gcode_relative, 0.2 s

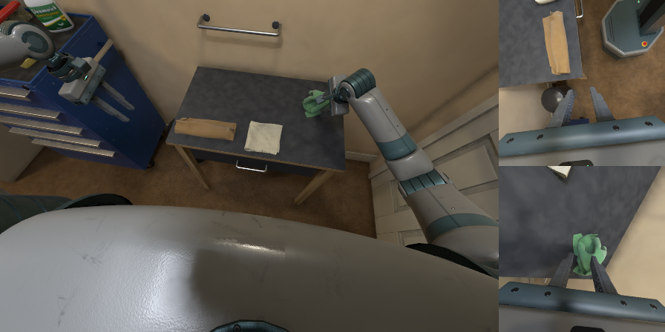R 712 -214 873, 53 4 -85, 82 26 52, 41. L 480 504 961, 8 -25 -97, -100 0 -8, 39. Base. Camera 114 11 1471, 41 6 -91, 15 -99 0

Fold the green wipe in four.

T1 G91 G1 X6.2 Y6.8 Z-3.5 A-2.8 B1.8 C7.1 S40.9
T2 G91 G1 X0.0 Y0.0 Z0.0 A0.0 B0.0 C0.0 S39.5
